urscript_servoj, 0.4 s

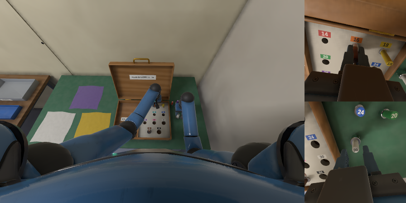R joints -1 1 104 0 -106 2, 438 -208 91, -1 0 -100, -1 -100 0, 35. L joints -28 25 66 0 -91 28, 528 -19 63, 0 1 -100, 0 -100 -1, 13. Torso joints 815. Base. Head 0 60. Camera 97 0 874, 50 0 -87, 0 -100 0
servoj([-0.0223, 0.0167, 1.8200, -0.0006, -1.8418, 0.0282]) # right
rq_move(160) # right
servoj([-0.4852, 0.4387, 1.1531, -0.0054, -1.5926, 0.4819]) # left
rq_move(221) # left
set_torso([0.815])
set_base([0.000, 0.000, 0.0000])
set_head([0.0002, 1.0516])

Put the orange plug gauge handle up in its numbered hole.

servoj([-0.4852, 0.4427, 1.1172, -0.0056, -1.5601, 0.4820]) # left
rq_move(255) # left
set_base([0.000, 0.000, 0.0001])
